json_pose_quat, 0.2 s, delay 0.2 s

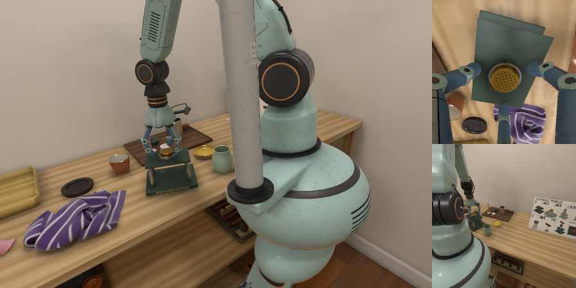R 347 133 928, 0 0 -100, -64 77 0, 73, tips 0 -44 146, 39 22 147, -39 22 146. Base. Camera -321 527 1300, 66 -61 -44, -70 -71 -7
{"arm": {"position": [0.347, 0.133, 0.928], "rotation": [0.002, -0.342, 0.940, 0.000], "gripper": 0.073, "thumb": [0.000, -0.044, 0.146], "index": [0.039, 0.022, 0.147], "middle": [-0.039, 0.022, 0.146]}, "base": [0.000, 0.000, 0.000]}

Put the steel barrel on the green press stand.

{"arm": {"position": [0.393, 0.092, 0.946], "rotation": [0.001, -0.361, 0.933, 0.000], "gripper": 0.077, "thumb": [0.000, -0.047, 0.147], "index": [0.040, 0.024, 0.147], "middle": [-0.040, 0.023, 0.146]}}
